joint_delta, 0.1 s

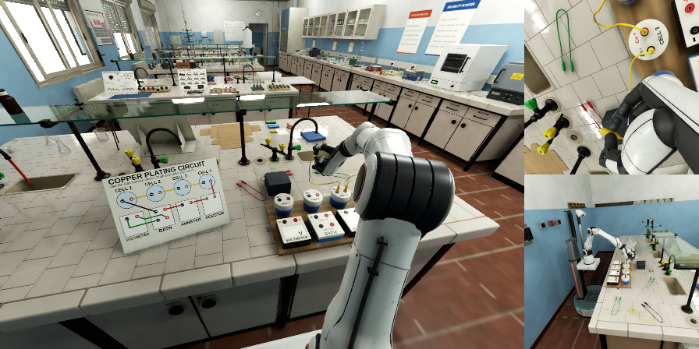R joints 33 21 87 25 61 81, 756 -239 1142, 88 43 -21, -14 -19 -97, 0, tips 25 53 154, 26 78 156, 10 64 89, -15 61 79, -31 59 72. Torso joints 516. Base. Camera 28 139 1599, 80 -15 -59, -18 -98 0

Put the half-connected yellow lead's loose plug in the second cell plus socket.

R516480551579524580500t501507497i501493496m500500500r500500500l501500500 B500500500
